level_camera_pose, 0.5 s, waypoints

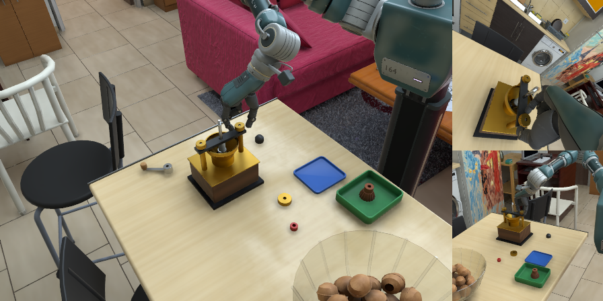R -9 626 781, 0 100 1, -97 0 -23, 17, tips 17 26 124, 15 69 125, 7 45 62, -10 43 56, -22 41 51. Camera 796, -5 67 74, 100 7 0
R498656445500600501403500477017t500500500i500500500m500500500r500500500l500500500

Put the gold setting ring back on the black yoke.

R498653445500600501403500477021t498494500i500505500m500498509r500498508l500498505
